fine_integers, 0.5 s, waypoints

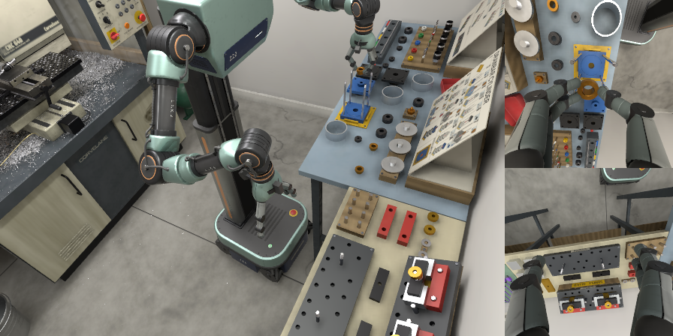R 437 -361 1098, 12 2 -99, 0 100 2, 126, tips 0 -75 146, 12 74 147, -12 74 147. L 359 363 1082, 2 0 -100, -99 -11 -2, 23, tips 0 21 145, 12 -19 146, -12 -18 146. Base. Camera 783 -760 1866, -47 48 -74, 81 57 -15
43695,-36063,109793,-22,30249,342,12610,0,-7489,14558,1152,7365,14673,-1151,7365,14673,35873,36269,108217,-23351,20897,-250,2295,0,2115,14501,1152,-1936,14572,-1151,-1842,14590,0,0,0

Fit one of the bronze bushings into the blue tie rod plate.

43713,-36201,109735,-19,30228,257,12610,0,-7487,14559,1151,7361,14675,-1152,7361,14675,35374,36884,107558,-23401,21028,48,855,0,1131,14187,1151,-1137,14372,-1152,-1242,14490,6,-19,-2
